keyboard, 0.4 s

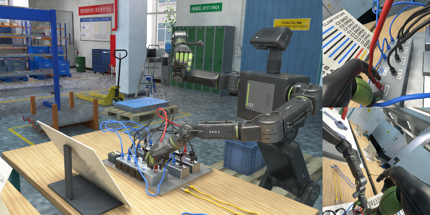R 117 139 1337, -3 94 -35, 14 -34 -93, 48, tips 15 4 124, 15 90 125, 7 43 74, -10 40 66, -21 39 59. L -4 523 1159, -10 97 20, 99 11 -4, 21, tips 15 -29 124, 23 -65 125, 7 -65 125, -10 -40 66, -21 -40 59. Base. Camera 612, 1 23 97, 100 -3 0

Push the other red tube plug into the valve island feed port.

R> x1 L> r16 w1 k6 q1 l2 little 0 1 1
